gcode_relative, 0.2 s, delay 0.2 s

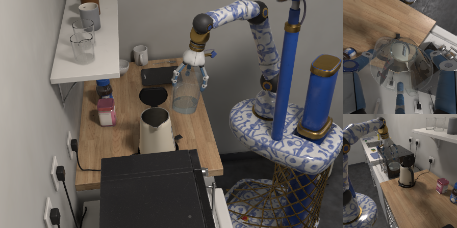R 238 397 346, 16 17 -97, -62 78 3, 111, tips 0 -64 147, 55 34 147, -54 32 147. Camera -639 1542 1290, 51 -60 -61, -78 -62 -4

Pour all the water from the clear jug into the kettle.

G91 G1 X-2.4 Y30.4 Z15.1 A3.3 B-0.9 C-7.5 S96.7
